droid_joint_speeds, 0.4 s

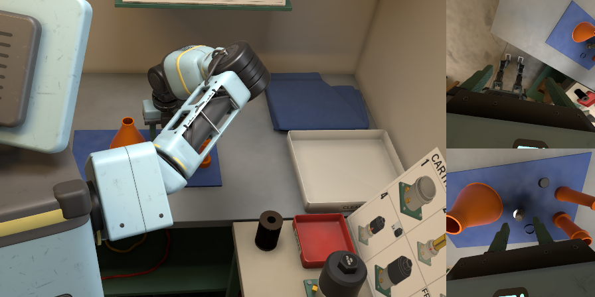R joints -32 125 21 96 112 -52 30, 469 -448 79, 0 1 -100, -15 -99 -1, 49. L joints 126 3 -67 94 -72 112 -83, 364 -39 380, 0 0 -100, 0 -100 0, 110. Torso joints 451. Base. Camera -547 -108 1129, 63 -32 -71, -37 -93 9

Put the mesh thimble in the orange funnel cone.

[-0.32, 0.07, 0.05, -0.09, -0.04, 0.24, 0.03, 0.66, 0.00, 0.00, 0.00, 0.00, 0.00, 0.00, 0.00, 0.00, 0.000, 0.000, 0.000, 0.000]
